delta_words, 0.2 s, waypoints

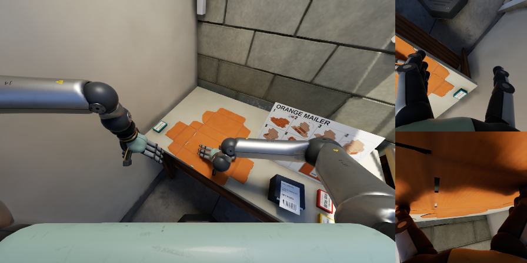R 113 686 379, 7 78 62, -98 -7 20, 126, tips 0 -103 124, 23 102 129, 0 102 129, -23 100 130. L -232 511 265, 1 100 0, -100 1 -2, 126, tips 0 76 145, 23 -74 147, 0 -74 147, -23 -74 147. Base. Head 0 52. Camera 1494, 0 79 62, 100 0 0

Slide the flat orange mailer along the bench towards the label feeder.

R left 11 down 9 near 55 ccw 1t500504502i500496502m500501500r500502499 L right 1 away 1 cw 1 B500500500
